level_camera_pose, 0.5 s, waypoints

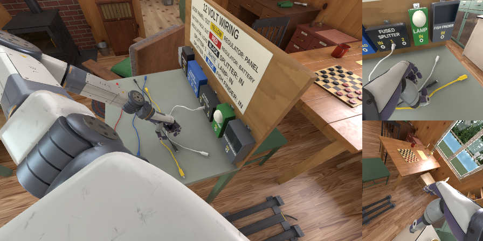R 615 57 -140, 0 100 0, 69 0 72, 96, tips 15 -12 123, 21 106 124, 4 106 125, -13 107 122, -28 104 102. L -46 573 346, 19 86 -47, -92 0 -38, 16, tips 17 -25 106, 17 -69 108, 6 -43 74, -10 -40 66, -22 -39 59. Base. Head 44 52. Camera 617, 0 79 62, 100 0 0
R654514215500600500569500572096t500500500i500500500m500500500r500500500l500500500 L489643337519586453408500462016t500500500i500500500m500500500r500500500l500500500 B500500500 E500500

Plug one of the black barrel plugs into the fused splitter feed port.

L489645335516586451405500469016
